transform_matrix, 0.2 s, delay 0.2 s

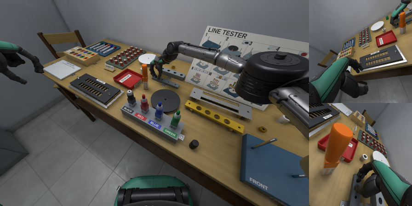R 708 -31 31, 0 0 -100, 74 67 0, 26, tips 15 27 124, 23 67 125, 6 68 125, -10 41 65, -22 39 59. L 485 425 205, 0 -1 -100, -98 19 0, 47, tips 15 -15 124, 23 -77 125, 6 -78 125, -10 -40 66, -21 -39 59. Base. Camera 167 -2 428, 63 -2 -78, -3 -100 1
right matrix: -0.675 0.738 -0.004 0.708 0.738 0.675 -0.003 -0.031 0.001 -0.004 -1.000 0.031; gripper: 0.026; thumb: 0.015 0.027 0.124; index: 0.023 0.067 0.125; middle: 0.006 0.068 0.125; ring: -0.010 0.041 0.065; little: -0.022 0.039 0.059
left matrix: -0.194 -0.981 0.000 0.485 -0.981 0.194 -0.009 0.425 0.009 -0.002 -1.000 0.205; gripper: 0.047; thumb: 0.015 -0.015 0.124; index: 0.023 -0.077 0.125; middle: 0.006 -0.078 0.125; ring: -0.010 -0.040 0.066; little: -0.021 -0.039 0.059
base: 0.000 0.000 0.000

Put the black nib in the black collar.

right matrix: -0.675 0.738 -0.004 0.708 0.738 0.675 -0.002 -0.031 0.001 -0.005 -1.000 0.030; gripper: 0.011; thumb: 0.015 0.035 0.125; index: 0.023 0.060 0.125; middle: 0.006 0.059 0.125; little: -0.021 0.039 0.059
left matrix: -0.194 -0.981 0.000 0.486 -0.981 0.194 -0.009 0.425 0.009 -0.002 -1.000 0.205; little: -0.021 -0.040 0.059
